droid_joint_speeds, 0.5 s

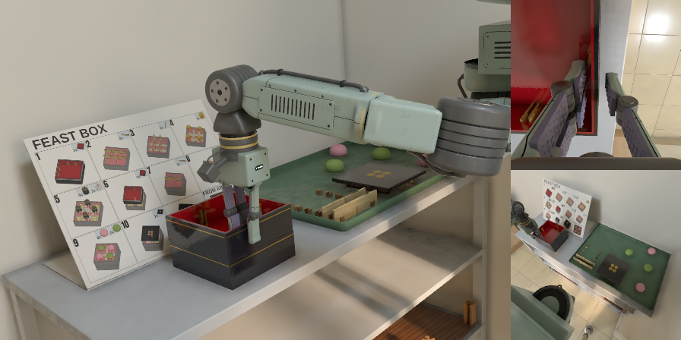R joints -113 97 79 101 -100 -98 98, 469 438 92, 3 -1 -100, -100 -3 -3, 20. Torso joints 618. Base. Camera -222 1027 458, 71 -64 -28, -69 -72 -10

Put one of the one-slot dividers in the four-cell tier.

[0.01, 0.10, -0.09, -0.04, -0.11, -0.07, -0.01, 0.83, -0.001, 0.000, 0.000, 0.000]
